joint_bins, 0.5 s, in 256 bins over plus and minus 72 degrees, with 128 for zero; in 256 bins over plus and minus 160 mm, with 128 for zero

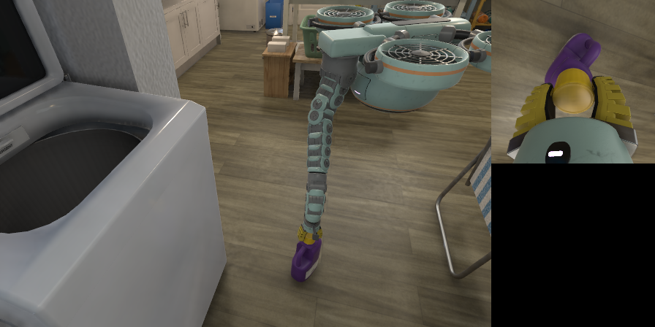R joints -24 11 -16 0 -39 -15 162, 384 270 273, 1 0 -100, 100 0 1, 53. Torso joints 290. Camera 745 1036 1362, -9 -77 -63, -99 15 -4

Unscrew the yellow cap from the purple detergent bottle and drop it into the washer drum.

116 130 133 127 138 130 128 127 128
